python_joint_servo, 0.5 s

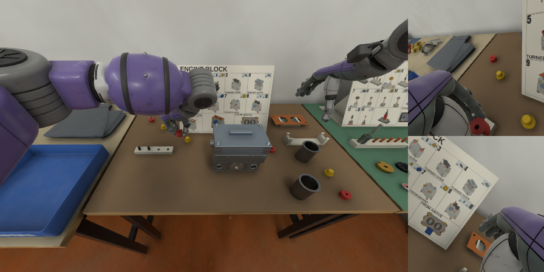R joints 137 73 -93 109 77 -72 39, 536 -319 1043, -1 0 -100, 100 0 -1, 96, tips 15 -20 119, 21 113 120, 4 114 121, -12 115 117. L joints 126 20 -102 97 68 -106 136, 544 90 925, 3 -1 -100, -47 -88 0, 19, tips 15 -28 124, 24 -62 126, 6 -62 125, -10 -43 56. Torso joints 382. Base. Head 0 45. Camera 183 0 1264, 71 0 -71, 0 -100 0
right.servo_j([2.395, 1.266, -1.622, 1.907, 1.341, -1.256, 0.682])
right.gripper.move(0.096)
right.move_thumb(0.015, -0.020, 0.119)
right.move_index(0.021, 0.113, 0.120)
right.move_middle(0.004, 0.114, 0.121)
right.move_ring(-0.012, 0.115, 0.117)
left.servo_j([2.194, 0.355, -1.775, 1.687, 1.185, -1.853, 2.377])
left.gripper.move(0.019)
left.move_thumb(0.015, -0.028, 0.124)
left.move_index(0.024, -0.062, 0.126)
left.move_middle(0.006, -0.062, 0.125)
left.move_ring(-0.010, -0.043, 0.056)
torso.move(0.382)
base.move(0.000, 0.000, 0.000)
head.move(0.000, 0.785)

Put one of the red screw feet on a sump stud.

right.servo_j([2.424, 1.265, -1.661, 1.907, 1.345, -1.243, 0.686])
right.move_thumb(0.015, -0.019, 0.119)
right.move_index(0.021, 0.113, 0.119)
right.move_middle(0.004, 0.113, 0.121)
left.servo_j([2.445, 0.029, -1.888, 1.512, 1.731, -1.908, 2.838])
left.gripper.move(0.004)
left.move_thumb(0.018, -0.050, 0.117)
left.move_index(0.021, -0.048, 0.121)
left.move_middle(0.005, -0.054, 0.122)
torso.move(0.383)
head.move(0.000, 0.783)
